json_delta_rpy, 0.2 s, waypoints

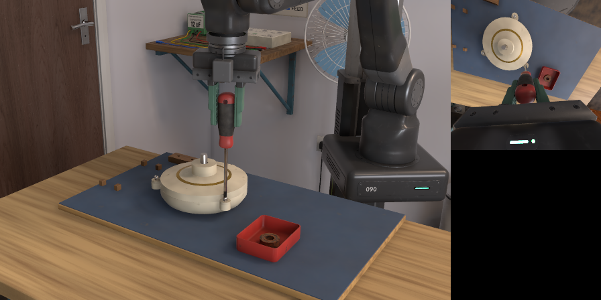R 464 -453 217, -1 0 -100, 26 97 0, 31. Camera 1434 -517 529, -93 6 -36, 6 100 1

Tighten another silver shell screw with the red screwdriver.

{"arm": {"position": {"x": -0.3, "y": 1.6, "z": -2.9}, "rotation": {"roll": 0.0, "pitch": -0.4, "yaw": -29.0}, "grip": 0.20}}
